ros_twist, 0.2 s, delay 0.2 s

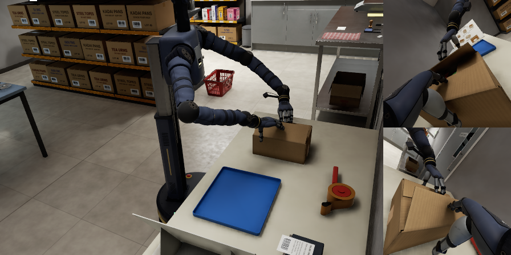R 507 -210 915, 28 23 -93, 73 58 36, 96, tips 15 -12 123, 20 105 125, 4 106 125, -13 107 122, -28 104 103. L 571 -44 875, 3 -46 -89, -6 88 -46, 96, tips 15 12 123, 20 -95 127, 4 -106 125, -13 -107 122, -28 -104 102. Base. Camera 503 -1657 1786, -24 84 -49, 97 22 -9

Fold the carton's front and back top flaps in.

right_twist: {linear: {x: 0.003, y: 0.013, z: -0.050}, angular: {x: 0.02, y: -0.06, z: -0.02}}
right_gripper: {position: 0.096}
right_thumb: {thumb_x: 0.000, thumb_y: 0.000, thumb_z: 0.000}
right_index: {index_x: 0.000, index_y: 0.000, index_z: 0.000}
right_middle: {middle_x: 0.000, middle_y: 0.000, middle_z: 0.000}
right_ring: {ring_x: 0.000, ring_y: 0.000, ring_z: 0.000}
right_little: {little_x: 0.000, little_y: 0.000, little_z: 0.000}
left_twist: {linear: {x: 0.000, y: 0.000, z: 0.000}, angular: {x: 0.00, y: 0.00, z: 0.00}}
left_gripper: {position: 0.096}
left_thumb: {thumb_x: 0.000, thumb_y: 0.000, thumb_z: 0.000}
left_index: {index_x: 0.005, index_y: -0.013, index_z: -0.002}
left_middle: {middle_x: 0.000, middle_y: 0.000, middle_z: 0.000}
left_ring: {ring_x: 0.000, ring_y: 0.000, ring_z: 0.000}
left_little: {little_x: 0.000, little_y: 0.000, little_z: 0.000}
cmd_vel: {linear: {x: 0.000, y: 0.000}, angular: {z: 0.00}}
